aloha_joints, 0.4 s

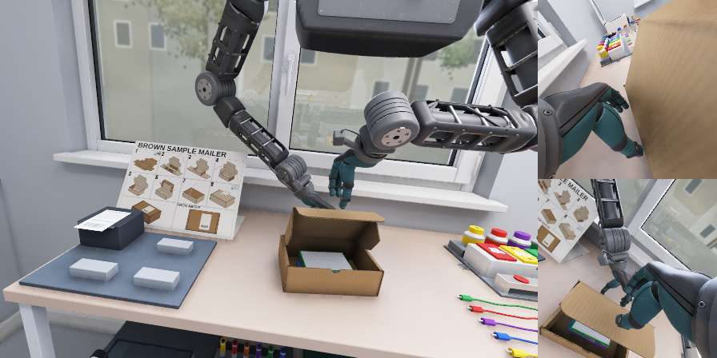R joints -24 25 -101 109 -71 -92 93, -59 17 1052, 10 1 -99, 98 15 10, 46, tips 15 17 124, 21 77 125, 4 77 125, -12 78 122. L joints 31 32 -123 100 161 24 -118, 51 21 886, -18 -5 -98, -21 98 -1, 76, tips 15 -2 125, 21 -92 125, 4 -92 125, -12 -93 122. Torso joints 669. Base. Camera -611 145 1230, 96 7 -27, 10 -99 9
[0.542, 0.562, -2.150, 1.740, 2.803, 0.419, -2.053, 0.79, 0.015, -0.002, 0.125, 0.021, -0.092, 0.125, 0.004, -0.092, 0.125, -0.012, -0.093, 0.122, -0.425, 0.433, -1.767, 1.904, -1.247, -1.608, 1.617, 0.47, 0.015, 0.017, 0.124, 0.021, 0.077, 0.125, 0.004, 0.077, 0.125, -0.012, 0.078, 0.122, 0.669, 0.000, 0.000, 0.000]

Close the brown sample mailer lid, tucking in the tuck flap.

[0.541, 0.563, -2.149, 1.740, 2.801, 0.419, -2.053, 0.79, 0.014, -0.002, 0.124, 0.021, -0.092, 0.125, 0.004, -0.093, 0.125, -0.012, -0.093, 0.122, -0.430, 0.411, -1.762, 1.887, -1.246, -1.608, 1.616, 0.48, 0.015, 0.016, 0.124, 0.021, 0.077, 0.125, 0.004, 0.078, 0.125, -0.012, 0.078, 0.122, 0.669, 0.000, 0.000, 0.000]
